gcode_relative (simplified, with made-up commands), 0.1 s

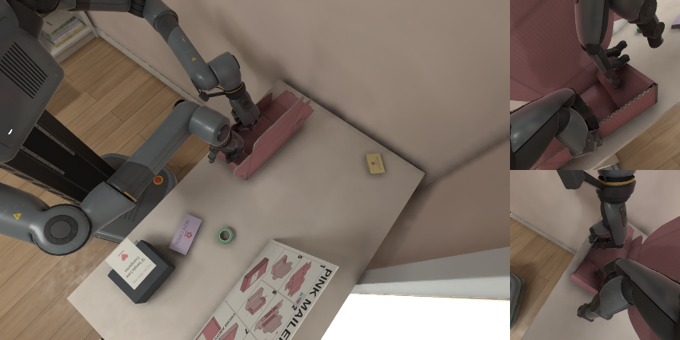R 543 79 84, -22 -33 -92, 49 77 -40, 50, tips 26 20 127, 29 109 122, 6 64 117, -13 48 107. L 568 221 35, -14 5 -99, -88 45 15, 0, tips 11 -28 123, 23 -41 121, 6 -43 122, -13 -48 121. Base. Camera 724 -257 878, -8 37 -92, 97 25 1

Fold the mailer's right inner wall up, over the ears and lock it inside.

T1 G91 G1 X0.0 Y0.0 Z0.0 A0.0 B0.0 C0.0 S96.0
T1 M100 (thumb) -1.1 -3.9 -1.3
T1 M100 (middle) 0.0 5.7 -0.4
T1 M100 (ring) -0.7 4.3 -1.0
T2 G91 G1 X0.0 Y0.0 Z0.0 A0.0 B0.0 C0.0 S0.6
M100 (base) 0.0 0.0 -0.1
